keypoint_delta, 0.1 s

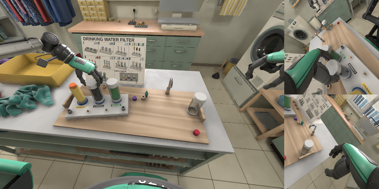R 428 262 309, 0 100 2, -39 -2 92, 44, tips 15 17 124, 24 76 125, 7 76 126, -10 40 66, -21 39 60. L -254 364 413, 0 100 0, -100 0 0, 50, tips 17 -13 124, 24 -78 125, 7 -79 126, -10 -43 56, -22 -42 51. Base. Head 7 45. Camera 1393, 0 73 68, 100 1 0

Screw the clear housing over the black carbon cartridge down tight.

R500501501502499495499499504t500499500m500500500r500500500l500499500 L499500503521501522480500473t499478496i499512498m500512497r500500500l501500500 B500500500
